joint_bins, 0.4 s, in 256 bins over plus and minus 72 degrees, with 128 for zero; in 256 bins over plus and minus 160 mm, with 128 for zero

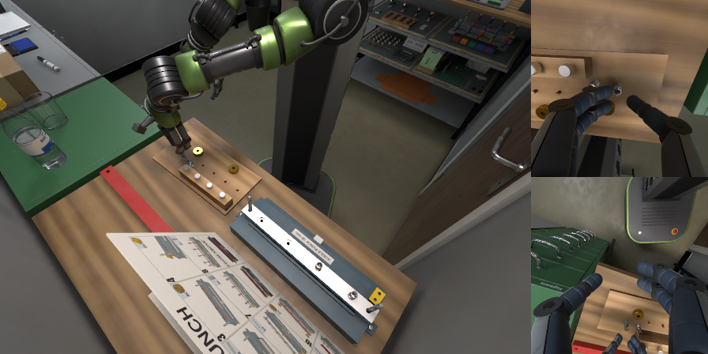R joints 1 -49 126 -41 -77 -85, 151 -294 104, 0 0 -100, -6 100 0, 44, tips 0 -31 145, 12 30 147, -12 30 147. L joints -57 28 50 35 -60 111, 349 -286 66, 2 4 -100, -38 -92 -5, 18, tips 0 18 146, 12 -17 147, -12 -17 147. Torso joints 812. Base. Camera 733 97 604, -55 -17 -82, -33 95 2

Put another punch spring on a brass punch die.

128 128 128 128 128 128 90 128 128 128 128 128 128 128 128 128 128 132 115 132 132 117 36 128 128 128 128 128 128 128 128 128 128 128 128 128
